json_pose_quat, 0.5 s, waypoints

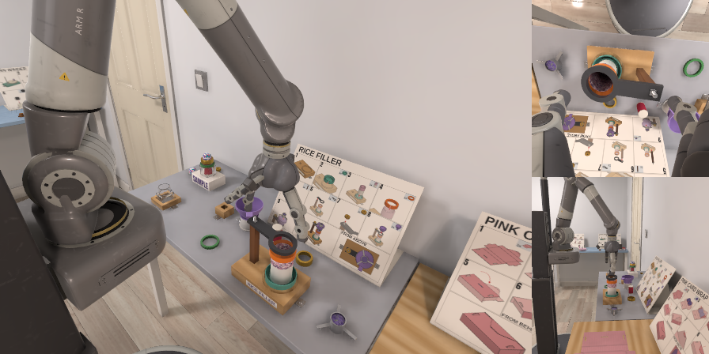R 367 -213 220, 0 0 -100, 11 99 0, 148, tips 0 -87 177, 30 125 157, 0 84 178, -30 124 157. Camera -120 -501 654, 73 47 -49, 56 -83 3
{"arm": {"position": [0.367, -0.213, 0.220], "rotation": [0.001, -0.054, -0.999, 0.002], "gripper": 0.148, "thumb": [0.000, -0.087, 0.177], "index": [0.030, 0.125, 0.157], "middle": [0.000, 0.084, 0.178], "ring": [-0.030, 0.124, 0.157]}}

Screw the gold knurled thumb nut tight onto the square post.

{"arm": {"position": [0.447, -0.140, 0.240], "rotation": [-0.008, -0.057, -0.998, 0.001], "gripper": 0.111, "thumb": [0.000, -0.071, 0.176], "middle": [0.000, 0.062, 0.178], "ring": [-0.030, 0.125, 0.157]}}
